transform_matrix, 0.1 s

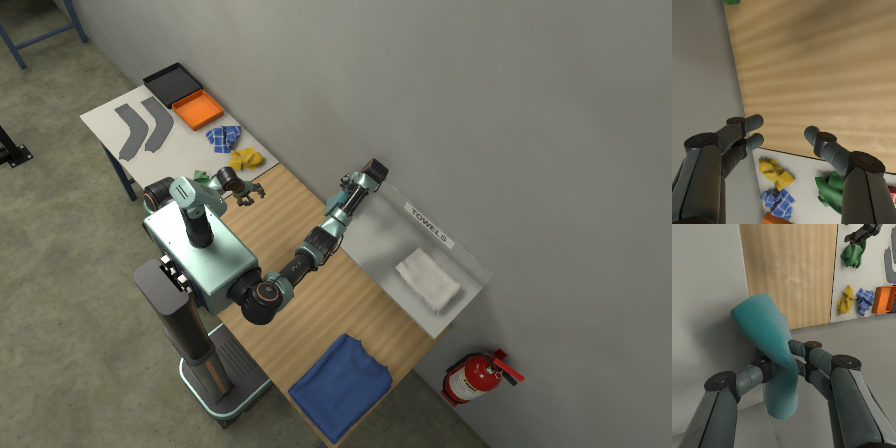R 663 -32 471, 0 40 -91, 0 91 40, 3, tips 0 -9 142, 12 11 145, -12 12 146. L 429 266 289, 41 -7 -91, -89 16 -42, 44, tips 0 31 146, 12 -30 147, -12 -30 147. Base. Camera -190 -628 1944, 41 30 -86, 71 -69 10
right matrix: -1.000 0.003 -0.004 0.663 0.001 0.914 0.405 -0.032 0.005 0.405 -0.914 0.471; gripper: 0.003; thumb: 0.000 -0.009 0.142; index: 0.012 0.011 0.145; middle: -0.012 0.012 0.146
left matrix: -0.174 -0.893 0.414 0.429 -0.985 0.158 -0.074 0.266 0.001 -0.421 -0.907 0.289; gripper: 0.044; thumb: 0.000 0.031 0.146; index: 0.012 -0.030 0.147; middle: -0.012 -0.030 0.147
base: 0.000 0.000 0.000

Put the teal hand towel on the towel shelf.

right matrix: -1.000 0.002 -0.002 0.663 0.001 0.908 0.420 -0.059 0.003 0.420 -0.908 0.471; gripper: 0.000; thumb: 0.000 0.017 0.126; index: 0.012 -0.011 0.134; middle: -0.012 -0.011 0.134
left matrix: -0.172 -0.894 0.414 0.429 -0.985 0.156 -0.074 0.266 0.002 -0.421 -0.907 0.289; middle: -0.012 -0.030 0.146
